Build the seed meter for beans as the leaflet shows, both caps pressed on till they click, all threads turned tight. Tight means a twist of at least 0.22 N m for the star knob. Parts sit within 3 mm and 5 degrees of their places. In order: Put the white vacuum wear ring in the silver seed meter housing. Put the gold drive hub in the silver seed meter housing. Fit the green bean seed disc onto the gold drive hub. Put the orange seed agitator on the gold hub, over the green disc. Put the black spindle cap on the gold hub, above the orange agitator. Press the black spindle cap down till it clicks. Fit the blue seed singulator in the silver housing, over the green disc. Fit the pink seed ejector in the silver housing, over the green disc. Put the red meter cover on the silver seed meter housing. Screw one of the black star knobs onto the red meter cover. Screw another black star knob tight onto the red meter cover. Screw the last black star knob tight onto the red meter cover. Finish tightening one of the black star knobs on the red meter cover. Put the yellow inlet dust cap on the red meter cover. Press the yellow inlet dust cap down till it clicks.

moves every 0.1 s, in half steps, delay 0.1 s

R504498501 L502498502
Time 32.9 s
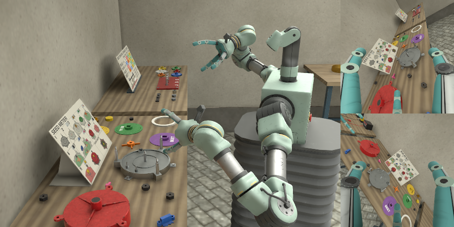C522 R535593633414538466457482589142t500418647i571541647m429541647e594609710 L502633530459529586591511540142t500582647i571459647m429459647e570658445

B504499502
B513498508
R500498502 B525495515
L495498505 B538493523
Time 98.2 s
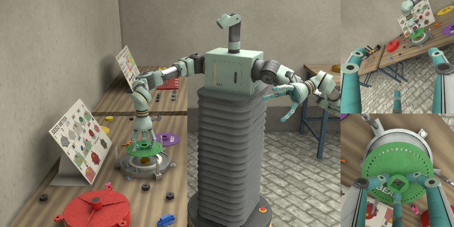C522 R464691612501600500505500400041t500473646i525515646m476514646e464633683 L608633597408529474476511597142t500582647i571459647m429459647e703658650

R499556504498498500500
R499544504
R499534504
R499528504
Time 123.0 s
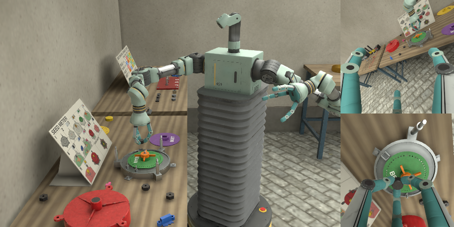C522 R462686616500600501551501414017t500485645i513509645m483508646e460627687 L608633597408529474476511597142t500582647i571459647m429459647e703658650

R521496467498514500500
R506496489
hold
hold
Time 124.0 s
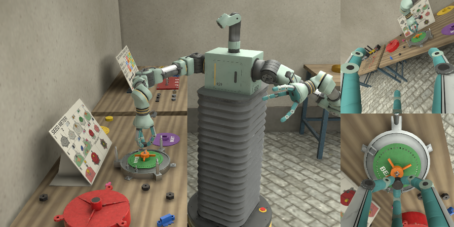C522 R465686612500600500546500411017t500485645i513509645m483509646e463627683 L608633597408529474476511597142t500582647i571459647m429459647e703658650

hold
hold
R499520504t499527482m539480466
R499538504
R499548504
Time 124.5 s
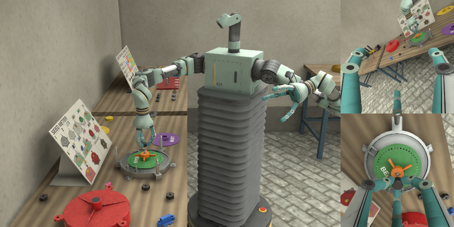C522 R464687612500600500546500411017t500485645i514509645m484509646e463628683 L608633597408529474476511597142t500582647i571459647m429459647e703658650

R502540502
R502530502
R502522502
R499516504
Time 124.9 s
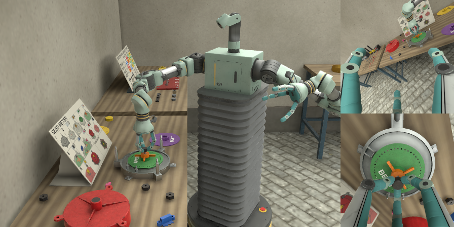C522 R464693612500600500546500411017t500486645i514509645m484509646e464632683 L608633597408529474476511597142t500582647i571459647m429459647e703658650

R500518502t499526483
hold
R500516502t499526484
hold
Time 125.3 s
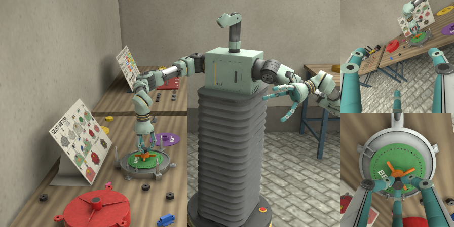C522 R464693612500600499546500411017t500486644i514509645m484510646e464632683 L608633597408529474476511597142t500582647i571459647m429459647e703658650

hold
R500504502t500527482i466480471m536478469
R500492502
R500480502
R500468502
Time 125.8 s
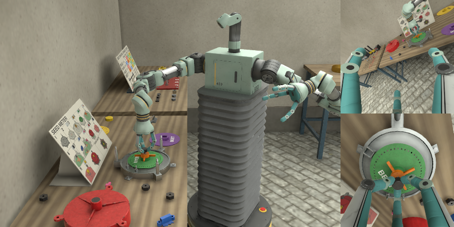C522 R464693612500600500546500411017t500486645i514508645m484509646e464632683 L608633597408529474476511597142t500582647i571459647m429459647e703658650

R501458504
R501454506
R501464506
hold
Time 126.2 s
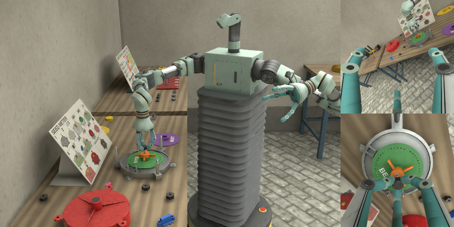C522 R465688612500600500546500411017t500486645i514508645m484510646e463628683 L608633597408529474476511597142t500582647i571459647m429459647e703658650

R500490502
hold
hold
hold
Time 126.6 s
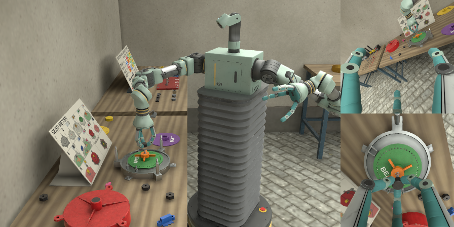C522 R464686612500600500546500411017t500486645i514508645m484510646e463627683 L608633597408529474476511597142t500582647i571459647m429459647e703658650

R499516504496500501500
R499536504492500500500
R499546504492500500500
R499540504
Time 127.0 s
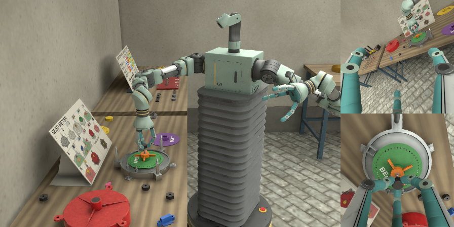C522 R464690612500600497546498411017t500486645i514508645m484510646e462630684 L608633597408529474476511597142t500582647i571459647m429459647e703658650

R499528504496500499500
R499522504
R499516504
R500518502
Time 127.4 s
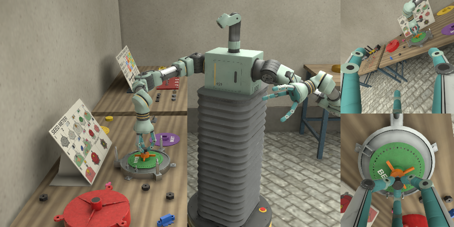C522 R464693612500600495546496411017t500486644i514508645m484510646e462633685 L608633597408529474476511597142t500582647i571459647m429459647e703658650

R500518502
hold
hold
hold
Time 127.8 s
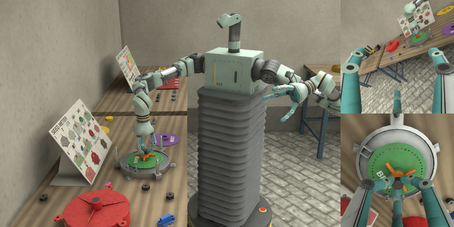C522 R464695612500600496546496411017t500485645i514508645m484509646e462634685 L608633597408529474476511597142t500582647i571459647m429459647e703658650

hold
Ri466482472m537479469
Rt500522487i473486481m530483479
Rt500508497i490495495m511494495
Rt500499500i501500500m499500500
Rt500498500i501501500m498501500
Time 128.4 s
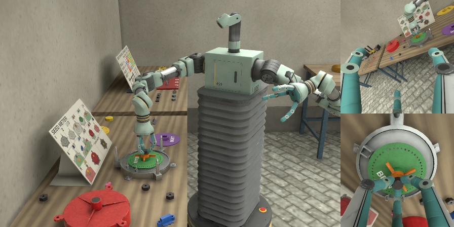C522 R464695612500600496546496411019t500484645i515508645m484510646e462634685 L608633597408529474476511597142t500582647i571459647m429459647e703658650

Rt500497500i502501500m497501500
hold
Rm499501500
Rt500500499
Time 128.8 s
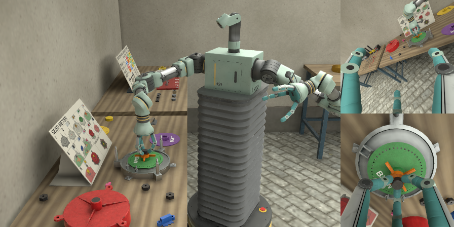C522 R464695612500600496546496411025t500481646i518509645m481511647e462634685 L608633597408529474476511597142t500582647i571459647m429459647e703658650

R499492504t500497499i502502500m497502500
R500472502504500501500t500495500i504503501
R500454500508500502500t500495501
R500454498t500497502
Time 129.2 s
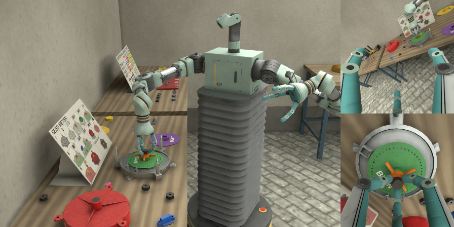C522 R464694612500600497546497411031t500477645i520511646m479512647e463632684 L608633597408529474476511597142t500582647i571459647m429459647e703658650

R500466498506500499500t500498501
hold
Rt500499500i501501500
R499496504
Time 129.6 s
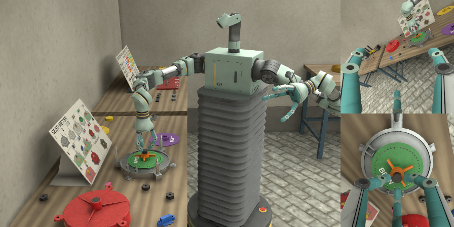C522 R464689611500600500546500411034t500474646i522512646m478513647e464630682 L608633597408529474476511597142t500582647i571459647m429459647e703658650

Rt500503500i497499500m504498500
Rt500504500
Rt500504500i496498500m504497500
Rt500504500i496498500m504497500
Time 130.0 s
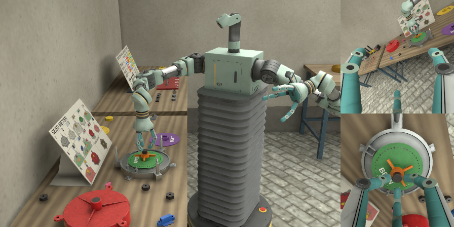C522 R464689611500600500546500411029t500477646i520512646m481511647e464629682 L608633597408529474476511597142t500582647i571459647m429459647e703658650

Rt500504500i496498500m504497500
Rt500504500i496498500m505498500
Rt500504500i496498500m505498500
Rt500504500i496498500m505498500
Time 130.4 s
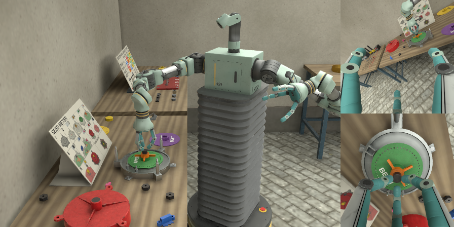C522 R464689611500600500546500411019t500482646i515509646m486508647e464630682 L608633597408529474476511597142t500582647i571459647m429459647e703658650

Rt500504500i496497500m505497500
Rt500504500i496497500m505497500
Rt500504500i496497500m505497499
Rt500504500i496498500m505497499
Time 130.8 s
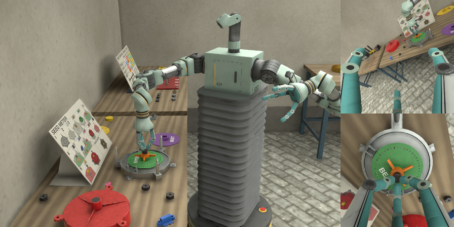C522 R464689611500600500546500411008t500487646i511506647m491505647e464630682 L608633597408529474476511597142t500582647i571459647m429459647e703658650

Rt500504500i496498500m505497500
Rt500504500i496498500m503498500
Rt500505500i495497500
R500508502t500505500
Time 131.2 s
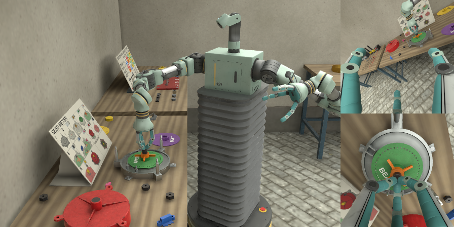C522 R464689611500600500546500411001t500491647i508504647m494503647e464630682 L608633597408529474476511597142t500582647i571459647m429459647e703658650

R500518502t500503498i495497497m505497497
R499526504t500505497i493496496m507496496
R501528504i493496496
R499532506
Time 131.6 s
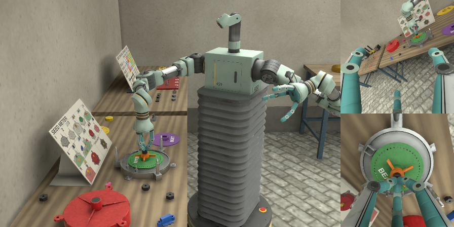C522 R464691611500600500546500411000t500492647i507503647m494503647e464631682 L608633597408529474476511597142t500582647i571459647m429459647e703658650

R499538506t500516491i480489486m520489486
R499540504502500500500t500527482i468483472m532482471
Rt500532476i462479462m538479461
Rt500531477i463480463m537479462
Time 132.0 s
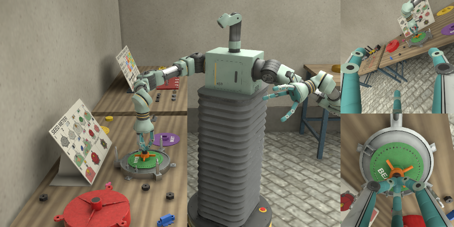C522 R465691611500600499546499411000t500494646i506502646m495503646e465631682 L609633598408529474476511597142t500582647i571459647m429459647e703658650

hold
Rm536479463
hold
R499534506
R499516506
R499496506t500529478i464480464m536479464
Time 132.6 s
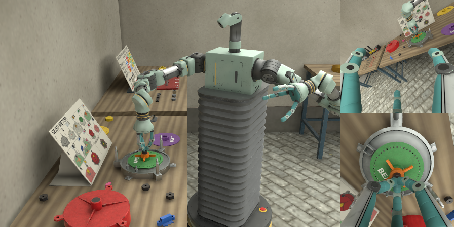C522 R465691611499600499546499411000t500494646i506502646m496502646e465631682 L609633597408529474476511597142t500582647i571459647m429459647e703658650

R499482506t500519486i474486477m525485477
R499468506t500497497i497500494m502499494
R499448506t500481500i515510500m483510500
R500434508498498502500t500481501i517512501m482511501
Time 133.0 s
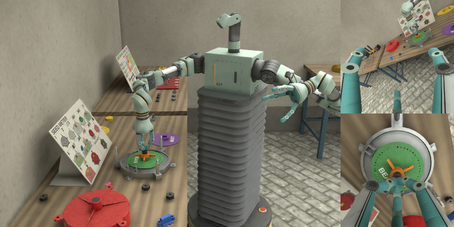C522 R464689611500600500546500411003t500488644i508503644m493504644e464629682 L608633596408529474476511597142t500582647i571459647m429459647e703658650

R494438519495488507500m484510503
R484450531489476514500
R470458547483458525500t500498501
R460460561477446534500e437490596
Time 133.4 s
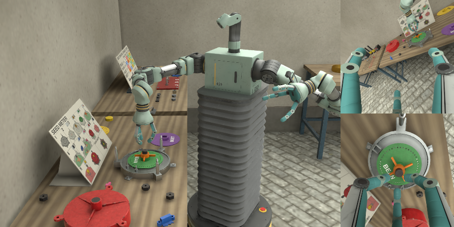C522 R462680614494600496554500416037t500473646i523514646m477513646e460625687 L608633597408529474476511597142t500582647i571459647m429459647e703658650

R453456572476436542500e436494610 Le499498494
R453454576479434547500e441498615
R454452579482432550500
R455452577485434554500
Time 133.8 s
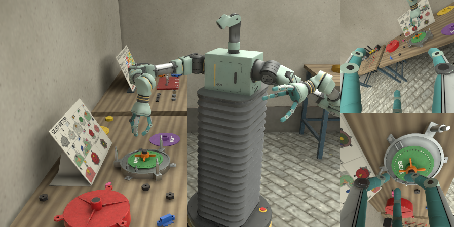C522 R455674624476595479578506438038t500473647i523514646m477513646e450624704 L608633597408529474476511597142t500582647i571459647m429459647e703658650

R452456578489436557500
R451454576491438559500
R450456578494442562500
R451454576496444564500
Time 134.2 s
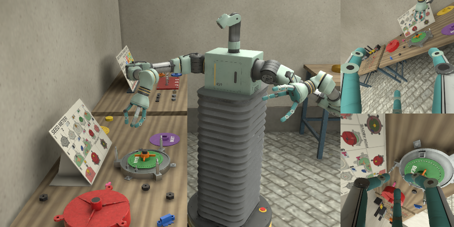C522 R447667635459583463589529466038t500473647i523514646m477513646e445626722 L608633597408529474476511597142t500582647i571459647m429459647e703658650

R453454576499448567500
R453456574501450567500
R458460567504458564500
R464466558504466554500
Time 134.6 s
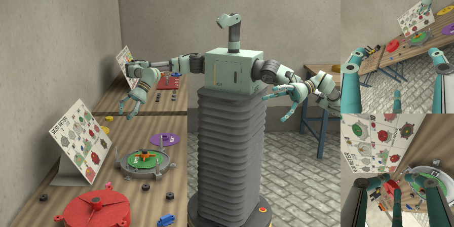C522 R439660645444566450580558488038t500473647i523514646m477513646e443627739 L608633597408529474476511597142t500582647i571459647m429459647e703658650

R476476538503478537500
R488486522
hold
hold
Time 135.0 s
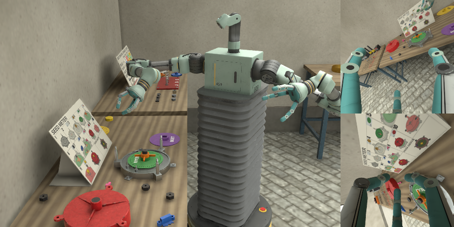C522 R436657650440558445571571497038t500473647i523514646m477513646e443628746 L608633597408529474476511597142t500582647i571459647m429459647e703658650

hold
hold
hold
B502503495
B505508487
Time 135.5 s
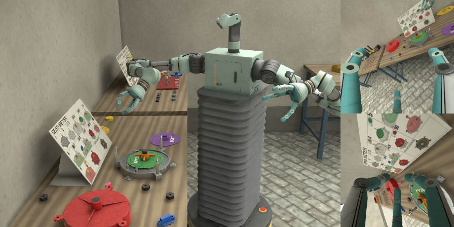C522 R436657650439557445570571496038t500473647i523514646m477513646e443628746 L608633597408529474477511597142t500582647i571459647m429459647e703658649

B509515476
B512521466
B516528456
B520533448
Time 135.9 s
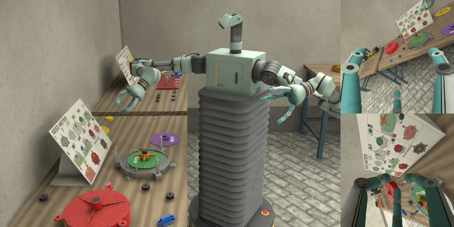C522 R434657656435558451570571490038t500473647i523514646m477513646e450628750 L601633588406529482485511598142t500582647i571459647m429459647e701658631

B523538440
B526541432
B529545425
B532548420
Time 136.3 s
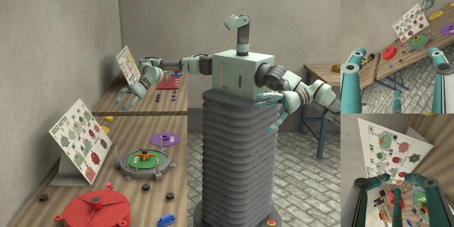C522 R433657667427557463567571478038t500473647i523514646m477513646e466628757 L584633570404529500503511599142t500582647i571459647m429459647e690658594

B533551417
B534553414
B535554412
B536554411
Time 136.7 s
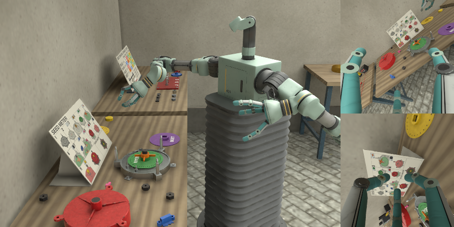C522 R434657681420557482560571463038t500473647i523514646m477513646e487628761 L558633551407529522526511596142t500582647i571459647m429459647e667658550

B536553412
B535552414
B533550417
B531548421
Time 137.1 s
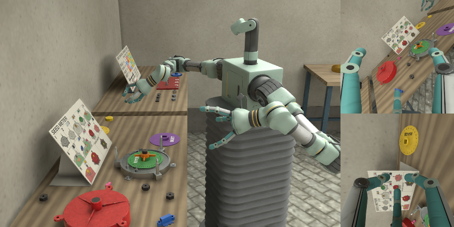C522 R438657694418558501549571449038t500473647i523514646m477513646e509628760 L528633538415529544549511587142t500582647i571459647m429459647e633658512

B528544427
B525540433
B522536441
B520532449
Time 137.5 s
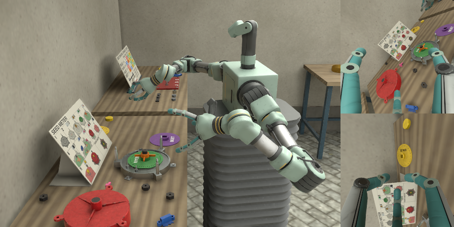C522 R444657705420558517539571441038t500473647i523514646m477513646e527628756 L502633535425529559564511576142t500582647i571459647m429459647e601658489

B516526458
B512520468
B508514478
B504507489
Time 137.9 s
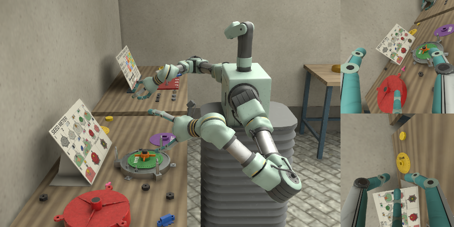C522 R447657709422558524533571438038t500473647i523514646m477513646e535628753 L489633534431529566571511569142t500582647i571459647m429459647e583658479

hold
hold
hold
hold
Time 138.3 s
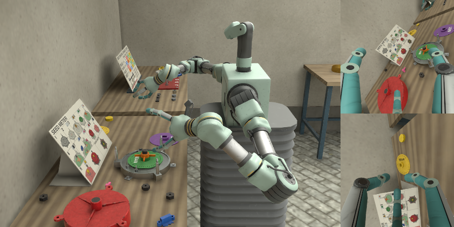C522 R448657710422557525532571437038t500473647i523514646m477513646e535628752 L489633535431529567572511569142t500582647i571459647m429459647e582658479

hold
hold
hold
hold
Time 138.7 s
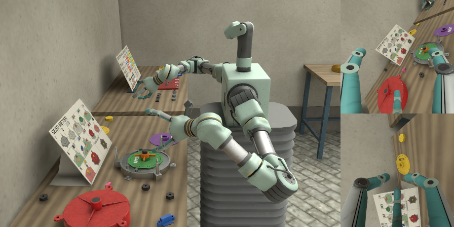C522 R448657710422558525532571437038t500473647i523514646m477513646e535628752 L488633535431529567572511569142t500582647i571459647m429459647e582658479

hold
hold
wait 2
E508501
E528504
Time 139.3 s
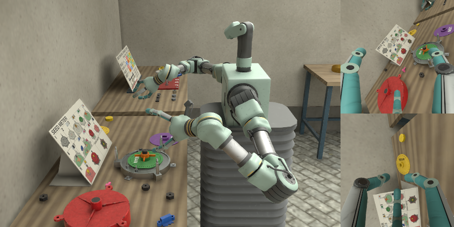C522 R448657710422558525532571437038t500473647i523514646m477513646e535628752 L488633535431529567572511569142t500582647i571459647m429459647e582658479

E558508
E592513
E623517
E647521
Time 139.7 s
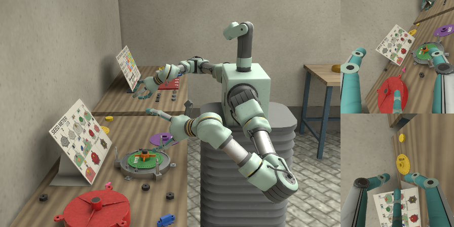C522 R448657710422558525532571437038t500473647i523514646m477513646e535628752 L489633535431529567572511569142t500582647i571459647m429459647e582658479

E661523
E664523
E657522
E639519
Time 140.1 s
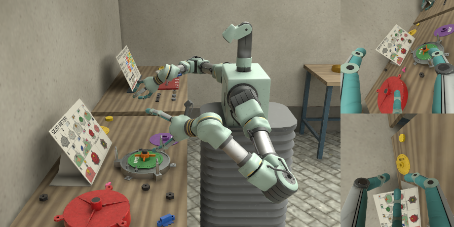C522 R448657710422558525532571437038t500473647i523514646m477513646e535628752 L488633535431529567572511569142t500582647i571459647m429459647e582658479

E613516
E578511
hold
hold
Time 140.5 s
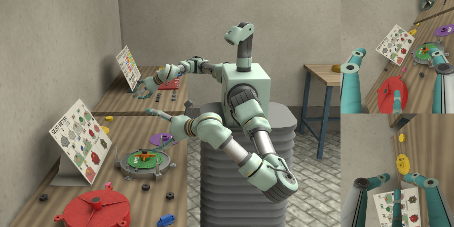C522 R448657710422558525532571437038t500473647i523514646m477513646e535628752 L489633535431529567572511569142t500582647i571459647m429459647e582658479

hold
hold
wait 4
L501494503502500501500
L498492508504502500500
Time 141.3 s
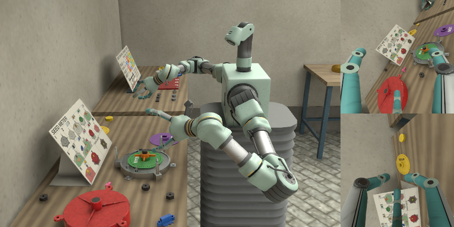C522 R448657710422558525532571437038t500473647i523514646m477513646e535628752 L488633535431529567572511569142t500582647i571459647m429459647e582658479

L497486514509502501500
L493478521513504501500
L489472528520504502500e480492495
L486464533524506502500e476488493
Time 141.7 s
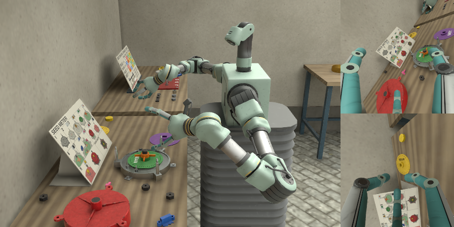C522 R448657710422558525532571437038t500473647i523514646m477513646e535628752 L487631537432525569573507568142t500582647i571459647m429459647e580658478

L483458538529508503500e473486491
L481450542534508501500e468486491
L479446545539508500500e464484491
L478440547545508498500e458482492
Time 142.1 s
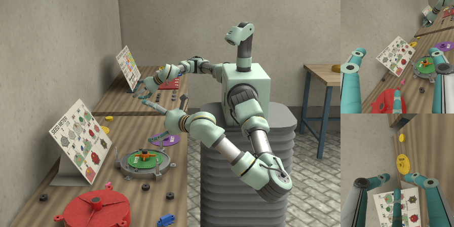C522 R448657710422558525532571437038t500473647i523514646m477513646e535628752 L484624543435513575575497566142t500582647i571459647m429459647e576656477

L476434546549508496500e458478490
L473430542553508491500e455474490
L469428538557506489500e455470490
L466428531562506485500e455468490
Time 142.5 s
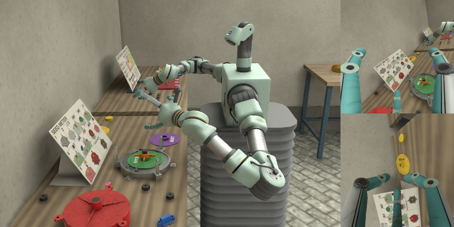C522 R448657710422558525532571437038t500473647i523514646m477513646e535628752 L480613550438495579577477559142t500582647i571459647m429459647e569652476

L461430524564502481500e458464490
L455432514567500476500e458460490
L449438501569496473500e459456491
L442444488570492471500
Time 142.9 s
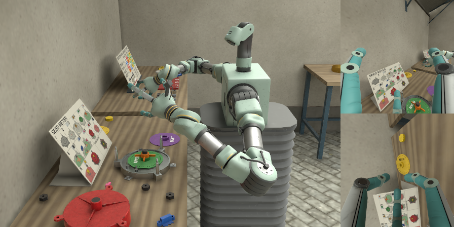C522 R448657710422558525532571437038t500473647i523514646m477513646e535628752 L473603553437476574574451546142t500582647i571459647m429459647e563646474

L437452473570488471500
L433458457568480474500e469462494
L427466438564472477500e469470498
L424478420557460482500e469480501
